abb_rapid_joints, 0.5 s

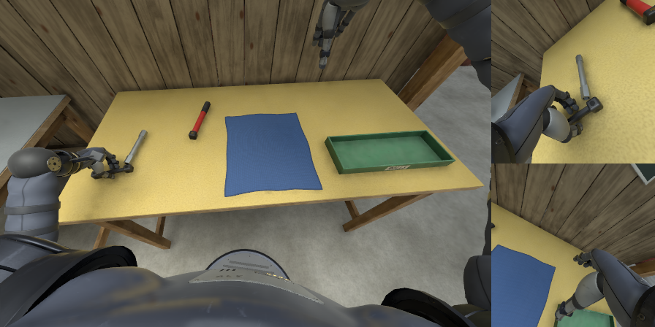R joints 101 29 -68 90 -113 97 -125, 600 -112 1125, 0 0 -100, 100 0 0, 96, tips 15 -12 123, 21 106 124, 4 106 125, -13 107 122, -28 104 102. L joints -18 35 40 123 40 -85 10, 371 503 815, 0 0 -100, -94 -35 1, 25, tips 15 -27 124, 24 -67 125, 6 -67 125, -10 -40 66, -21 -39 60. Torso joints 615. Base. Camera 121 9 1315, 56 7 -83, 13 -99 0
T_ROB_R: MoveAbsJ [100.8,28.9,-68.4,89.5,-113.0,97.4,-125.2], vmax, fine, tool0;
T_ROB_R: g_MoveTo 96.0;
T_ROB_R: Set_thumb [14.9,-12.1,123.1];
T_ROB_R: Set_index [21.1,105.6,124.2];
T_ROB_R: Set_middle [3.9,106.3,125.3];
T_ROB_R: Set_ring [-12.5,106.7,121.6];
T_ROB_R: Set_little [-28.2,104.4,102.2];
T_ROB_L: MoveAbsJ [-18.4,35.1,40.4,123.0,39.7,-85.1,9.8], vmax, fine, tool0;
T_ROB_L: g_MoveTo 25.0;
T_ROB_L: Set_thumb [15.0,-26.7,124.2];
T_ROB_L: Set_index [23.6,-66.5,125.4];
T_ROB_L: Set_middle [6.0,-66.7,125.2];
T_ROB_L: Set_ring [-9.9,-40.2,66.4];
T_ROB_L: Set_little [-21.3,-39.3,59.8];
Set_torso [615.1];
Set_base [0.0,0.0,0.0];

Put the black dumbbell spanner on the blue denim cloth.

T_ROB_R: Set_thumb [14.9,-12.0,123.1];
T_ROB_L: MoveAbsJ [-18.5,35.0,40.5,123.0,39.7,-85.0,9.7], vmax, fine, tool0;
T_ROB_L: g_MoveTo 10.4;
T_ROB_L: Set_thumb [15.1,-34.1,124.2];
T_ROB_L: Set_index [23.8,-57.9,125.7];
T_ROB_L: Set_middle [6.0,-58.0,125.3];
T_ROB_L: Set_ring [-10.7,-40.3,66.3];
T_ROB_L: Set_little [-21.0,-39.3,60.3];
Set_base [0.2,0.0,0.0];
